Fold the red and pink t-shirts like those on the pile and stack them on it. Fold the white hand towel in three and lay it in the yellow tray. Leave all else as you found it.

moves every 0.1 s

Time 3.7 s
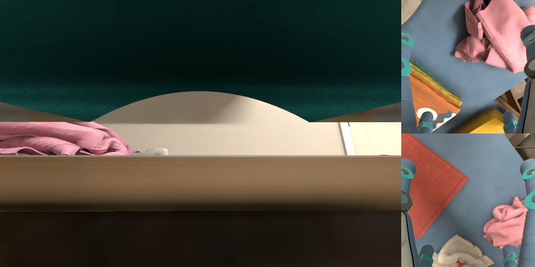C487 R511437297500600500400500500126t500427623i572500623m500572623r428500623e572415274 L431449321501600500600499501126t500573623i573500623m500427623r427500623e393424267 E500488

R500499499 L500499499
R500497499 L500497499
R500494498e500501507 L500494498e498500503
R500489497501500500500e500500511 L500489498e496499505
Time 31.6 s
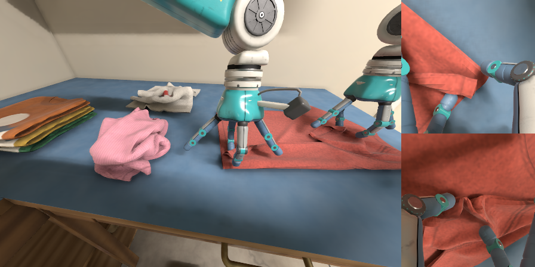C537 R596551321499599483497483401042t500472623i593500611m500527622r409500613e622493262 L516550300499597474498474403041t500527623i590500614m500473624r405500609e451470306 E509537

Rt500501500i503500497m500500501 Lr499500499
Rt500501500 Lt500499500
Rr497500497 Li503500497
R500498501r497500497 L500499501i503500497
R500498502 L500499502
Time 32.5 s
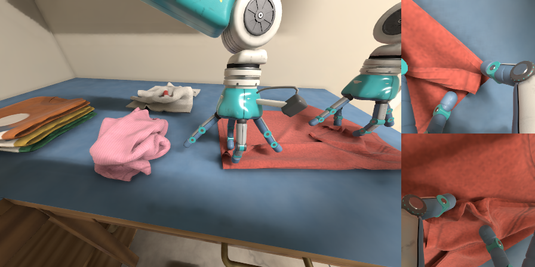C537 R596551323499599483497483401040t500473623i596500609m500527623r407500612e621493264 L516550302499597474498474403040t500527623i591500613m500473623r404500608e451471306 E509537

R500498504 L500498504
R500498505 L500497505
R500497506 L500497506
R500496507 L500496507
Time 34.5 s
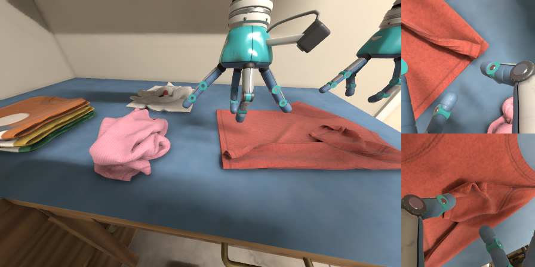C537 R596531328500599487497487401040t500473623i596500609m500527623r407500612e621480268 L516531308499598479498479402040t500527623i591500613m500473623r404500608e449458306 E509537

R501509487506500499500 L499509490507500500500
R500509487506500499500 L499510490508500500500
R500510487507500500500 L500510491509500499500
R501510486508500500500 L500511490509500499500
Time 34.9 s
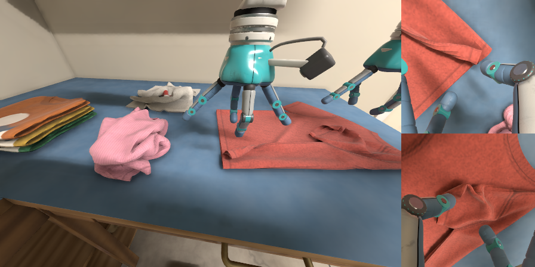C537 R596536323500600497497497400040t500473623i596500609m500527623r407500612e627483260 L516536304500600491498491400040t500527623i591500613m500473623r404500608e450456306 E509537

R501511486508500500500 L500511490510500499500
R501511488508500500500 L500512490511500500500
R501512489509500500500 L500512492512500500500
R501512491510500500500 L500512493513500499500
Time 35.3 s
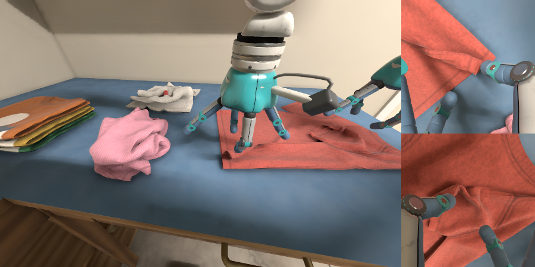C537 R597542318500600510497510401040t500473623i596500609m500527623r407500612e633485252 L516542301500600508498508400040t500527623i591500613m500473623r404500608e453454304 E509537

R500512494510500499500 L500513495512500499500
R500512497 L500513498508500500500
R500513499502500500500 L499513499
R500512501 L500512501
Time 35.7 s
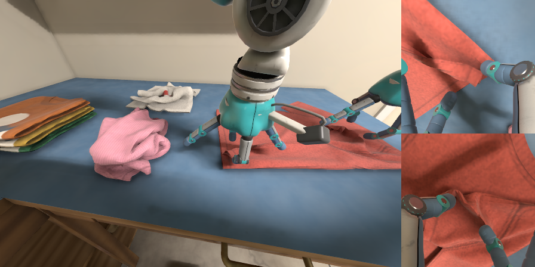C537 R597548318501599517497517402040t500473623i596500609m500527623r407500612e635488247 L516548301500599517498517402040t500527623i591500613m500473623r404500608e457455303 E509537

R500511501 L500511501
R500506503 L500506503
R500503506 L500502505
R500500512 L500501509
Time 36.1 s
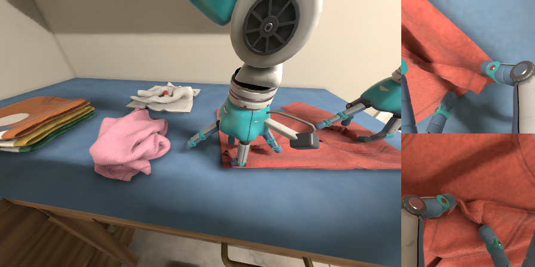C537 R597551320501599517497517401040t500473623i596500609m500527623r407500612e634490248 L516551303500599517498517402040t500527623i591500613m500473623r404500608e458458303 E509537

R500499517 L500500514e498502501
R501499521 L501499517e497500501
R501499523 L501499518e498502501
R500499523 L500499517
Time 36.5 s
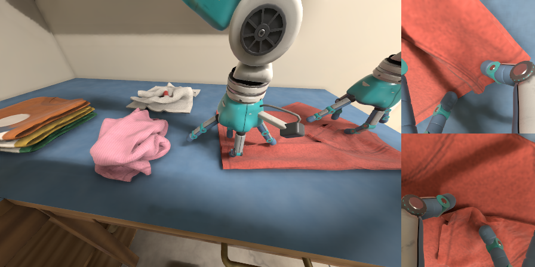C537 R597551329501599517497517401040t500473623i596500609m500527623r407500612e630491255 L517552310500599517498517402040t500527623i591500613m500473623r404500608e457459304 E509537

R500500521 L500499517
R501499521 L501499517
R501499521 L501499515
R500499518 L501499513
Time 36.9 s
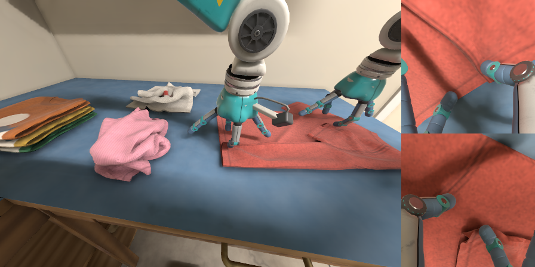C537 R597552339501599517497517401040t500473623i596500609m500527623r407500612e624492261 L517552317500599517498517401040t500527623i591500613m500473623r404500608e456461304 E509537

R500498515 L500499512
R500498511 L500498510
R500496507 L500496508
R500492504 L500492506
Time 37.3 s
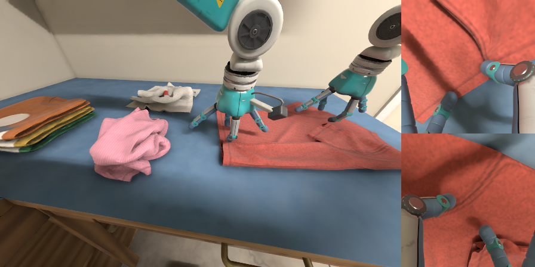C537 R598551343501599517497517401040t500473623i596500609m500527623r407500612e620491265 L517551322500599517498517402040t500527623i591500613m500473623r404500608e456462304 E509537

R500488503 L501488505
R500485503 L501485504
R500484502 L500484503
R500483501 L500483503
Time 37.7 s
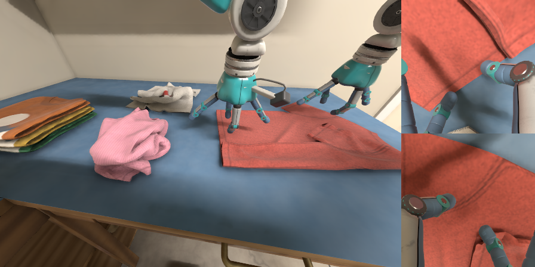C537 R598546345501598517497517402040t500473623i596500609m500527623r407500612e620489266 L517546323500598517498517402040t500527623i591500613m500473623r404500608e455459304 E509537

R500483500 L500483502
R500483500 L500484501
R500483500 L500484501
R500483500 L499484501
